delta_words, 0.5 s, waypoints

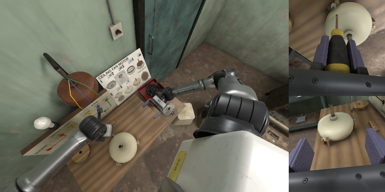R 35 673 216, -73 9 -68, -68 0 73, 92. L -205 611 73, 0 100 0, 100 0 0, 29. Base. Camera 1675, 0 90 44, 100 0 0

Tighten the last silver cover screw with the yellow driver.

R right 0 L left 12 down 32 away 4 ccw 49 close 29 B500500500
